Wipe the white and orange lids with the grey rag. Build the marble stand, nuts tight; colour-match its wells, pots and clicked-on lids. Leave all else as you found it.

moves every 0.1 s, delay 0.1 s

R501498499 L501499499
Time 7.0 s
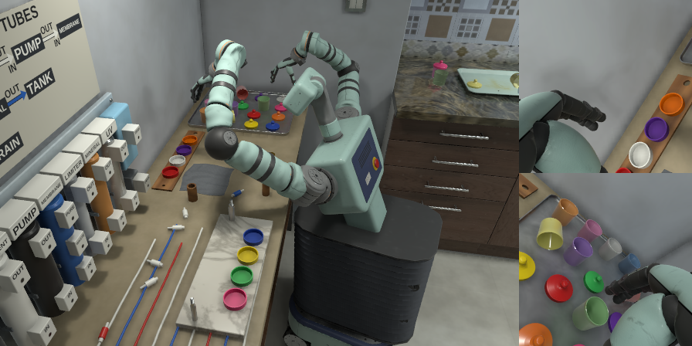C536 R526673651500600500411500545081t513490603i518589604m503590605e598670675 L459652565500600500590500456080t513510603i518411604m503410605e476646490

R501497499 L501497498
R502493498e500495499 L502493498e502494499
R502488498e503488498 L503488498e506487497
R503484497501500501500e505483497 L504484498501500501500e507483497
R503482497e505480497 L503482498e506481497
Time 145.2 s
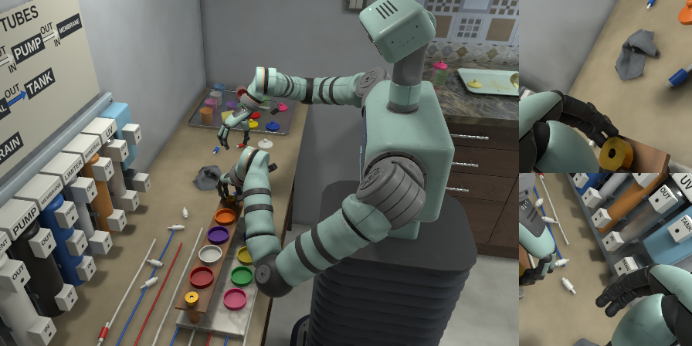C536 R483662516500600500406500467044t513511605i520567605m505568605e543649579 L479690486498600500575502434036t513485605i521437606m506437606e508676403

Rt500504500i500497500
Rt500499500i500499500m500500501 Lt499500500
Rt500499500m500499500
Rt500499500
R501499499500498500500m500499500 L501496500
R500500496500493500500 L501487499
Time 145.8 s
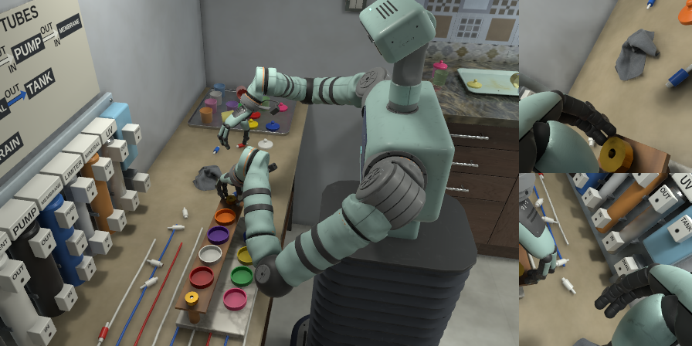C536 R483662516500600500406500467040t513513604i520565606m505566605e543649579 L479690486498600500575502434040t512487605i520434606m506434606e508676403

R500502493500486500500 L500480495500498500500
R500504490500478500500 L497480483501494500500
R500506488500472500500e497514490 L495484470500490500500
R500506486500470500500e494514487 L493489458500487500500
R499506485500469501500e491511486 L491494451500484500500
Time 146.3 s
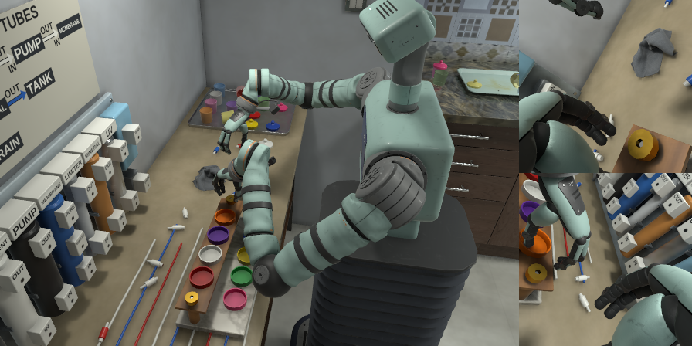C536 R482664513500600500418500443040t513513604i520565606m505566605e543653576 L478683481498600501579502438040t512487605i520434606m506434606e507675400

R499507485500468501500e488507486 L490497448500482499500
R500507486500468500500e486504485 L490498447500482499500
R500506486500468500500e484502483 L490499447500482500500
R499506487500468500500e482499482 L490499446499482500500
R499506487501468501500e481497481 L490499446499482499500
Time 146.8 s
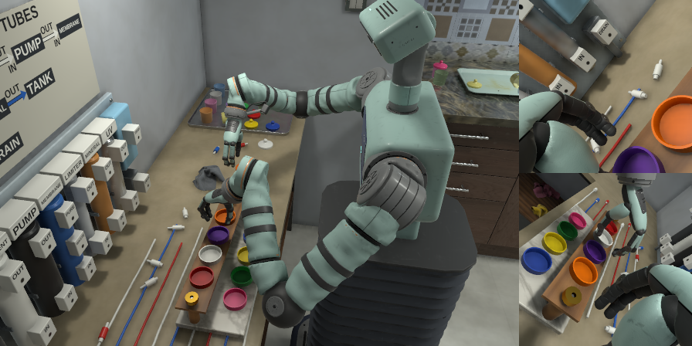C536 R481669504500600500471500404040t513513604i520565606m505566605e536657568 L472681451498600502595502469040t512487605i520434606m506434606e513677383

R500507486501468501500e481495480 L490499447500481499500
R500507487500468500500e481493479 L490499447500481499500
R500507487500468500500e480492478 L490499446499482500500
R500507487500469500500e480491476 L490499447499482500500
R499507487500469500500 L490501449499482499500
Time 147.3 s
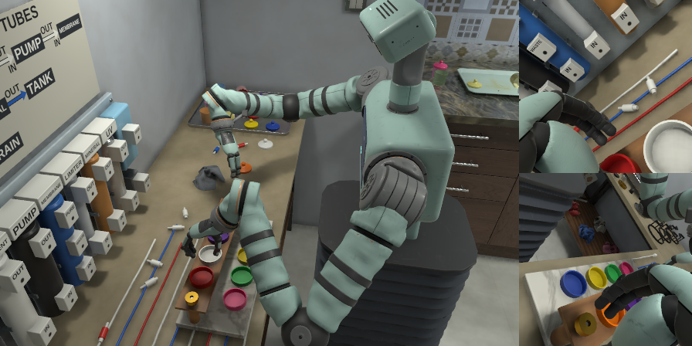C536 R481673497500600500533500406040t513513604i520565606m505566605e526654557 L466681422499600501600501503040t512487605i520434606m506434606e522674366

R499508487500469501500 L491506453499484499500
R500509488501469501500 L494510462499487500500e517502488
R500509488501468501500 L497513479499492501500
R500510488500469500500e484482473 L500515493
R500512489500472500500e487481476 L501514499
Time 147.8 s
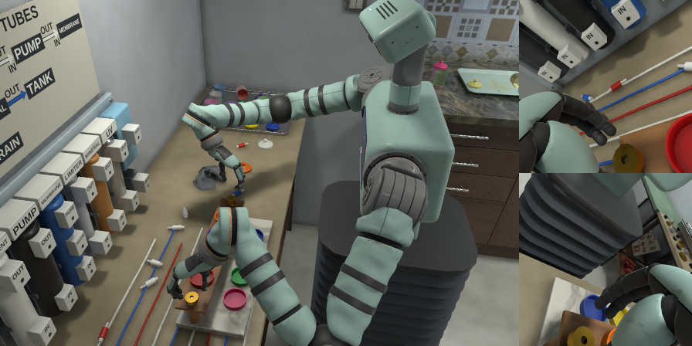C536 R480679490500600500581500442040t513513604i520565606m505566605e516647543 L462685400500600501596500529040t512487605i520434606m506434606e531674357

R500513492500477501500e490486479 L501510501
R501514495500486501500e495495485 L501505501
R502514498500495500500
R502513501500499500500 L502498502
R502510501
